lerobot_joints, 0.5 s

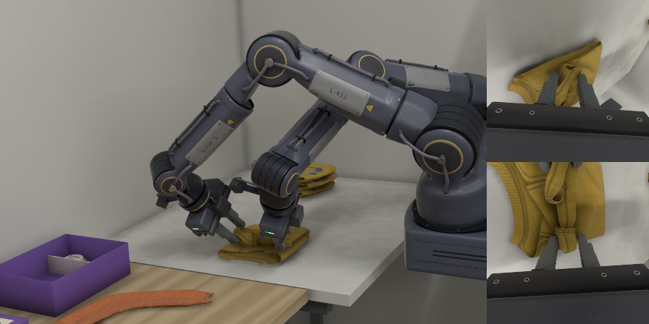R joints -49 92 22 49 -63 98 75, 408 181 822, 26 -60 -76, 1 -78 62, 30. L joints 4 61 -22 71 36 78 -37, 517 184 823, -25 -66 -71, 1 -73 68, 29. Torso joints 500. Base. Camera -308 1589 1362, 48 -85 -23, -87 -48 -5
{"right_j1.pos": -48.7, "right_j2.pos": 91.5, "right_j3.pos": 22.5, "right_j4.pos": 48.7, "right_j5.pos": -62.8, "right_j6.pos": 97.7, "right_j7.pos": 74.6, "right_grip.pos": 28, "left_j1.pos": 4.0, "left_j2.pos": 60.5, "left_j3.pos": -21.6, "left_j4.pos": 70.5, "left_j5.pos": 35.8, "left_j6.pos": 77.8, "left_j7.pos": -37.3, "left_grip.pos": 26, "t1.pos": 499.8, "forward.pos": 0.0, "left.pos": 0.0, "turn_left.pos": 0.0}

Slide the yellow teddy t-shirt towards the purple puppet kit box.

{"right_j1.pos": -47.4, "right_j2.pos": 90.3, "right_j3.pos": 24.3, "right_j4.pos": 51.1, "right_j5.pos": -64.5, "right_j6.pos": 97.9, "right_j7.pos": 75.9, "right_grip.pos": 33, "left_j1.pos": 3.4, "left_j2.pos": 60.0, "left_j3.pos": -21.6, "left_j4.pos": 71.0, "left_j5.pos": 35.8, "left_j6.pos": 77.8, "left_j7.pos": -36.8, "left_grip.pos": 33, "t1.pos": 499.6, "forward.pos": 0.0, "left.pos": 0.0, "turn_left.pos": 0.0}
